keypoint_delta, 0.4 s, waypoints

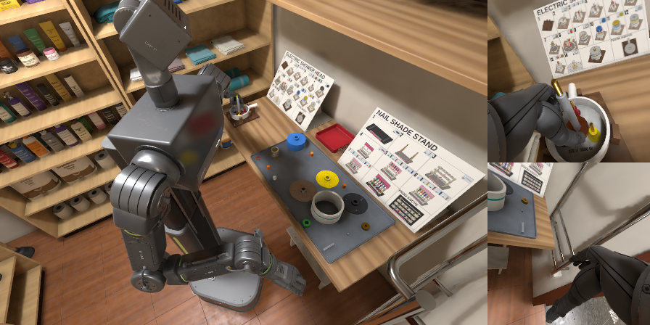R 39 786 205, 0 100 0, 96 0 -27, 81, tips 13 -10 103, 18 89 104, 3 90 105, -11 90 102, -24 88 86. L -127 852 1181, 27 92 -28, -73 0 -69, 33, tips 13 -8 105, 12 -71 105, 5 -36 62, -9 -34 53, -18 -33 48. Base. Camera 925, -8 75 65, 99 11 0

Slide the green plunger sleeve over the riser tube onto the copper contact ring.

R499500500t500500500 L516394489492500497503499498t500500500i500500500m500500500r500500502l500500502 B500500500
